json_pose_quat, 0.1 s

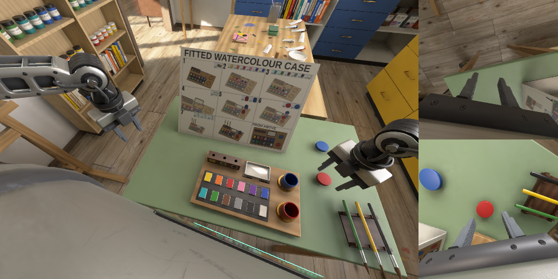R 393 -268 54, 0 0 -100, -72 -69 0, 58. L 300 360 111, 0 0 -100, 94 -34 0, 44. Base. Head 20 56. Camera 107 24 510, 53 19 -83, 34 -94 0
{"right": {"position": [0.393, -0.268, 0.054], "rotation": [0.002, 0.920, -0.391, -0.001], "gripper": 0.058}, "left": {"position": [0.300, 0.360, 0.111], "rotation": [0.001, 0.820, 0.573, 0.001], "gripper": 0.044}, "base": [0.000, 0.000, 0.000], "head": [0.350, 0.977]}

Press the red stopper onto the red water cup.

{"right": {"position": [0.404, -0.271, 0.043], "rotation": [0.002, 0.922, -0.388, 0.000]}, "left": {"position": [0.300, 0.360, 0.112]}, "head": [0.347, 0.976]}
